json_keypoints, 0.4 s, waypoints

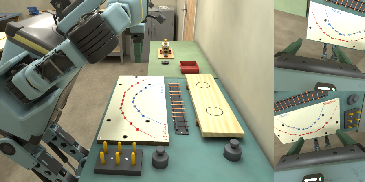R 427 -64 1140, 0 0 -100, 0 -100 0, 110. L 382 290 1145, 0 0 -100, 0 -100 0, 110. Base. Camera 488 -895 1406, -8 89 -45, 100 7 -2
{"right": {"points": [427.4, -63.6, 1260.3, 427.6, 1.4, 1140.3, 427.3, -128.6, 1140.3]}, "left": {"points": [382.4, 290.4, 1264.7, 382.4, 225.3, 1144.8, 382.5, 355.3, 1144.7]}, "base": [0.0, 0.0, 0.000]}

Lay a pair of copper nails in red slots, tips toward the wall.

{"right": {"points": [427.3, -64.6, 1260.4, 427.5, 0.4, 1140.4, 427.2, -129.6, 1140.3]}, "left": {"points": [382.2, 289.3, 1265.0, 382.3, 224.4, 1145.0, 382.4, 354.4, 1145.1]}, "base": [1.1, 12.2, -0.006]}
